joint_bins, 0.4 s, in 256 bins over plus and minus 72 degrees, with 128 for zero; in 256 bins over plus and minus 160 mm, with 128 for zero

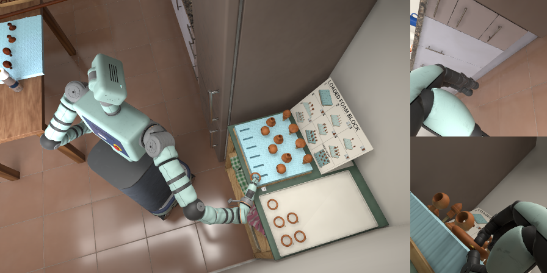R joints -42 63 4 68 10 74 18, 210 -641 887, 80 6 -60, 60 4 80, 1, tips 15 28 90, 16 45 92, 5 37 59. L joints -57 17 0 109 6 0 -6, 82 383 693, 17 29 -94, -98 8 -16, 81, tips 13 10 103, 18 -89 104, 3 -90 105. Torso joints 287. Base. Camera -207 -668 2216, 33 26 -91, 57 -82 -3

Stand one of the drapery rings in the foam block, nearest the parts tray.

124 129 131 132 130 126 129 0 128 128 128 128 128 128 128 128 127 128 128 128 128 128 128 128 255 128 128 128 128 128 128 128 128 128 128 128 128 128
